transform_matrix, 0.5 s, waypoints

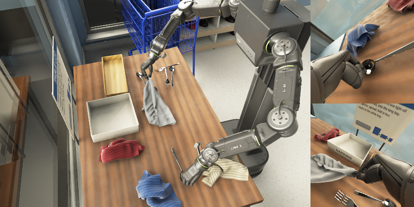R 592 -162 927, -1 34 -94, 100 9 2, 0, tips 14 34 105, 18 44 106, 3 38 106, -11 38 102, -23 40 92. L 554 435 814, 2 -7 -100, -94 -35 0, 0, tips 18 -37 68, 14 -41 105, 5 -36 62, -9 -34 55, -19 -33 50. Base. Camera 789 919 1906, -14 -66 -74, -97 24 -3
right matrix: -0.086 0.996 -0.014 0.592 0.935 0.085 0.343 -0.162 0.343 0.016 -0.939 0.927; gripper: 0.000; thumb: 0.014 0.034 0.105; index: 0.018 0.044 0.106; middle: 0.003 0.038 0.106; ring: -0.011 0.038 0.102; little: -0.023 0.040 0.092
left matrix: 0.347 -0.938 0.023 0.554 -0.935 -0.348 -0.073 0.435 0.076 0.004 -0.997 0.814; gripper: 0.000; thumb: 0.018 -0.037 0.068; index: 0.014 -0.041 0.105; middle: 0.005 -0.036 0.062; ring: -0.009 -0.034 0.055; little: -0.019 -0.033 0.050
base: 0.000 0.000 0.000

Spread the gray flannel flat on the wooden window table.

right matrix: -0.086 0.996 -0.015 0.592 0.936 0.086 0.343 -0.161 0.343 0.015 -0.939 0.926; thumb: 0.018 0.070 0.083; index: 0.015 0.022 0.095; middle: 0.005 0.028 0.099; ring: -0.011 0.039 0.102
left matrix: 0.345 -0.938 0.018 0.553 -0.936 -0.345 -0.071 0.434 0.073 0.008 -0.997 0.832; thumb: 0.018 -0.038 0.068; index: 0.012 -0.050 0.107; little: -0.018 -0.033 0.050
